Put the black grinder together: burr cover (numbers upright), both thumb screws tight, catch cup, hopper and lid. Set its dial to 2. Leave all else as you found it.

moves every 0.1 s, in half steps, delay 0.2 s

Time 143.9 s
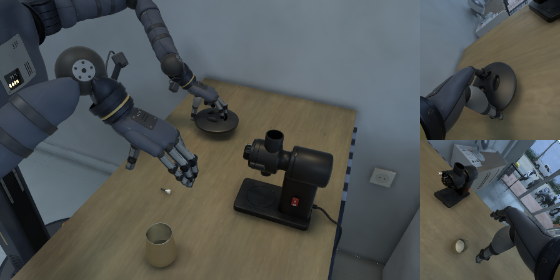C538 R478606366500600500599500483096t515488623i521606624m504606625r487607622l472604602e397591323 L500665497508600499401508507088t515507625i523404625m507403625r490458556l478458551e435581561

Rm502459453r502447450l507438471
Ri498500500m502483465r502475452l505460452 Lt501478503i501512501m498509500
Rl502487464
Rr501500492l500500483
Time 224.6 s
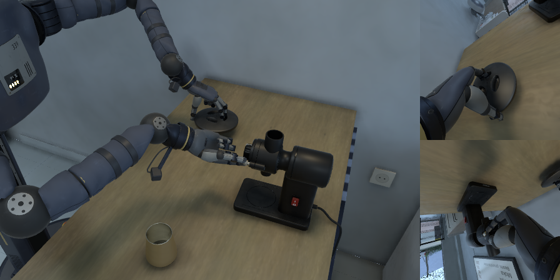C538 R520635405593500464524574563000t512536624i517556625m507544564r490541557l478541552e416620352 L500665497508600499401508507088t514508624i523406626m506404626r490458556l478458551e436581561

R502502498502500500500t499500500i500499500m500500501r500500501l500500501
R502502500483500507500t500499500i500502500
R500502502447500520500t501497500i500503500
R500502502422500530500t502497500i500504500
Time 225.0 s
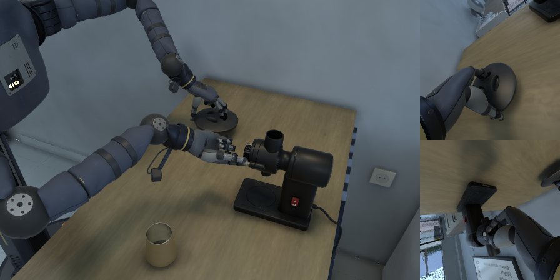C538 R520636404593500464524574563001t510535624i516557625m507544564r490541557l478541552e416620352 L500665497508600499401508507088t515508624i523406625m505404626r490458556l478458551e436581561

R502500502413500534500t501497500 Lt500479503i501513501m499508500
R500500502411500536500
R498500500413502536500t500498500
R498500498413502534500t501499500i499501500m500499503r500499504l501498503
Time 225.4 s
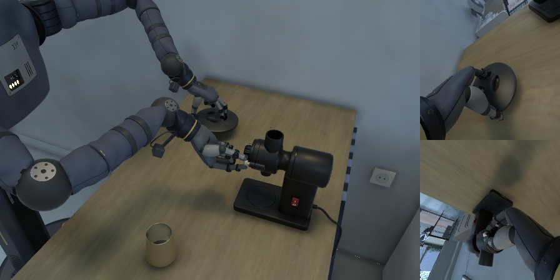C538 R520636405594499465505599511006t512531625i516561625m507544565r490541558l478541552e426610359 L500665497508600499401508507088t515508624i523406625m505404626r490458556l478458551e436581561

R500498500413500534500t502500500m500498504l500499503
R500498500413500534500t502501500i499501500m500500506l500500503 Lt499479503
R500500500413502534500t502501500m500501505r500500502l500500503
R500498500432502526500r500500502l500500502
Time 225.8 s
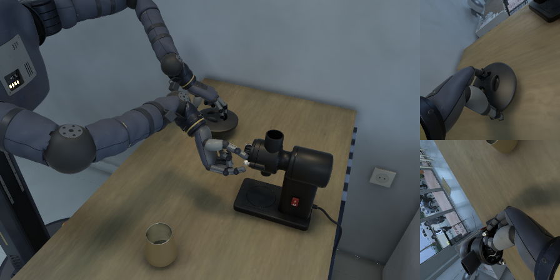C538 R520636404594500465481584449007t513530625i516562625m507542568r491540561l478540555e434602375 L500665497508600499401508507088t515508624i523406625m505404626r490458556l478458551e436581561

R498498502466502512500t501500500m500500502l500500502
Rm500500502r500500502
hold
Rr500500502l501499501
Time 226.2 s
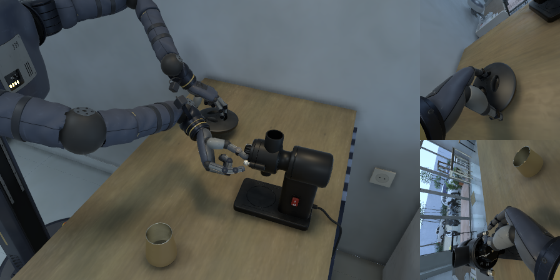C538 R520636404593499464470553421006t516532624i515563625m507543572r491540563l478540558e436600387 L500665497508600499401508507088t514508624i523406625m505404626r490458556l478458551e436581561

hold
Rt498499500
hold
R500502502
Rt497498500
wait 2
R500500500498498502500t498504500i500496500l500500501
R500498500496498503500
R500498500498500500500t499505500i501495500
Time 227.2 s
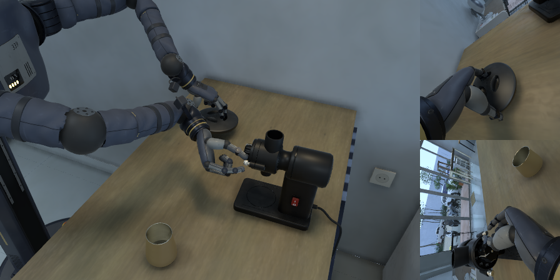C538 R520636404593500464470554421006t516531624i515563625m507543574r491540566l479539559e436601388 L500665496508600499401508507088t514508624i523406625m505404626r490458556l478458551e436581561

R500498498508502497500t499500500i501495500
R500500498538502485500t499500500i500498500
R500500498570500473500t500505498i500496498l500500499
R500500498583500467500t501510497i501492497m500500497r500500497l500500497
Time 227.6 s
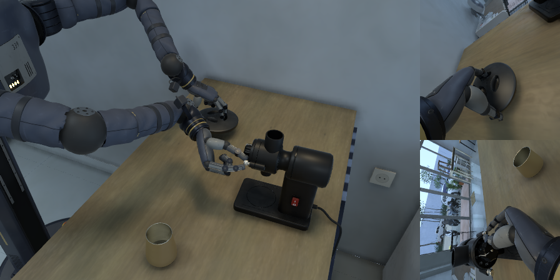C538 R520636405593500464470555422001t515535625i516558626m507543574r491540566l479539560e436600387 L500665497508600499401508507088t514508624i523406625m505404626r490458556l478458551e436581561

R500500498585500467500t502510497i502492497
R500500498587500466500t503511497i502492497m500500497r500500497l501500497
R499500496587500466500t503512496m500500497r499500497l501501498
R499500496587500466500t504512496i500493497m500500497l501501498
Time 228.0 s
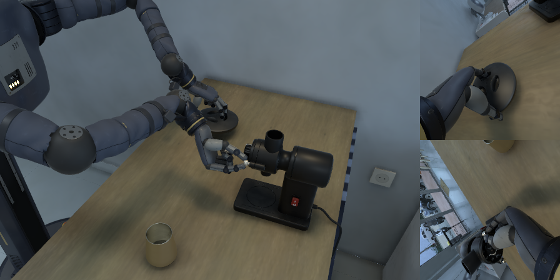C538 R520636405593500464487593465000t513535624i516556625m507543571r491540563l479539557e433603373 L500665497508600499401508507088t514508624i523406625m505404626r490458556l478458551e435581561

R499502496585500467500t505510497i500494498m500500497r500500497l500500498
R501502494585500467500t504504499i500498499m500500497l500500498
R505502493580498468500t503502500i500498500r500501498
R505504491551500479500t503503499i500497499m500501498l500501499
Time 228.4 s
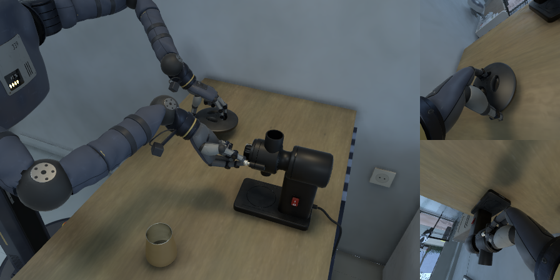C538 R519636406593501464511595530000t513541622i517552623m507543568r490540560l479540555e424612358 L500665497508600499401508507088t514508624i523406625m505404626r490458556l478458551e435581561

Rt504504499i501496499l500501499
Rt504505499i501494498m500501498r500501499l500501498
Rr500501498
hold
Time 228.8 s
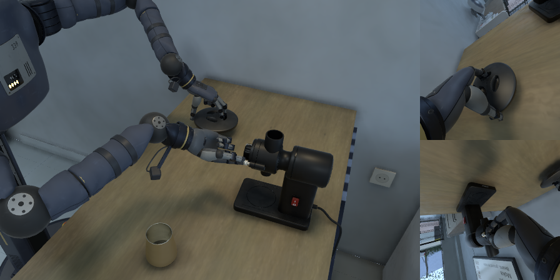C538 R519636405593500464524574563000t512542622i517553624m507544565r490541559l478541553e416620352 L500665497508600499401508507088t514508624i523406625m505404626r490458556l478458551e436581561

Rt504501500i500499499m500499501r500500501l500500501
Rt504493502i499507501m500498504r500499504l501498503
R505504493t503488502i498511501m499500506r500499508l500499504
Rt504487502i499510501m499500505l500499503
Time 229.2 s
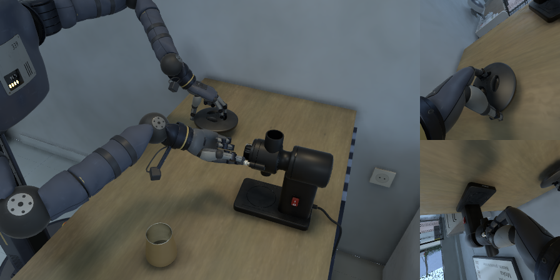C538 R519636405593500464524574563000t511542622i517553624m507544565r490541558l478541552e416620352 L500665497508600499401508507088t514508624i523406625m505404626r490458556l478458551e436581561

Rt504486502i499506501
Rt504488502m500500502r500500502l500500502
Rt501496501m500500502
Rt500501500m500500502l500500502
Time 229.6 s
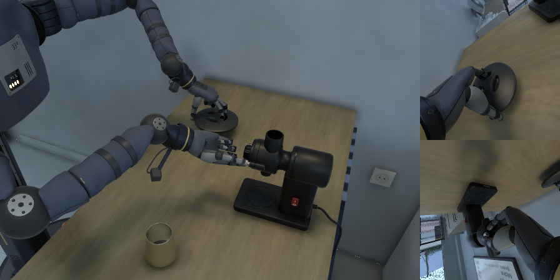C538 R520636404593500464524574563010t515529624i515563625m506544571r490540565l478540556e416620352 L500665496508600499401508507088t514508624i523406625m505404626r490458556l478458551e436581561

Rt499504500m500500502l500500502
Rm500500502
R500500500l501499502e508476490
Rl501499501e517450483
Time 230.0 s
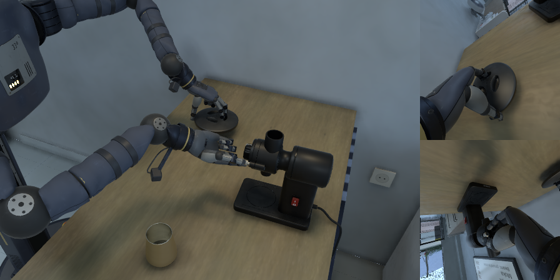C538 R520636405593500464524574563010t516528625i515564625m506544573r490540566l478540558e416620352 L500665497508600499401508507088t514508624i523406625m505404626r490458556l478458551e436581561

R500500500e519438480
Re520432484
Re518432489
Re517434495
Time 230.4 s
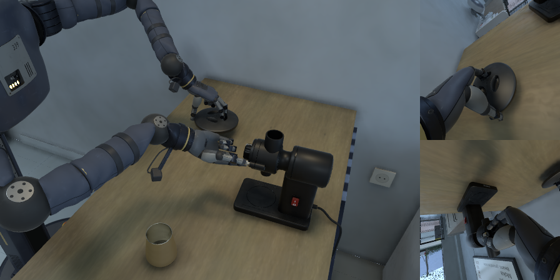C538 R520636405593500464524574563009t516529625i515564625m506544574r490540566l479539560e419612349 L500665497508600499401508507088t514508624i523406625m505404626r490458556l478458551e436581561

Re518434501
Re517432503
Re516434507
Re517436515
